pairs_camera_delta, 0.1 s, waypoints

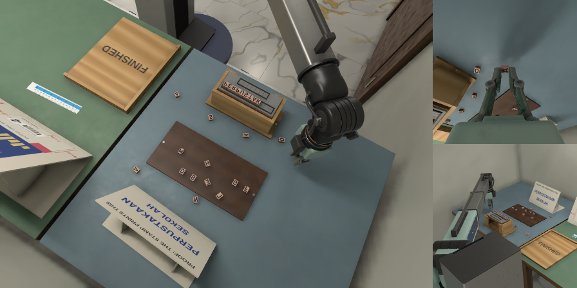R 216 33 753, -7 37 92, 22 91 -35, 15. Camera 743, 7 -37 -92

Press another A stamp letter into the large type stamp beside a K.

position x=-7 y=-21 z=-17 rotation rx=+1.3 ry=-7.0 rz=-17.3 grip=-15
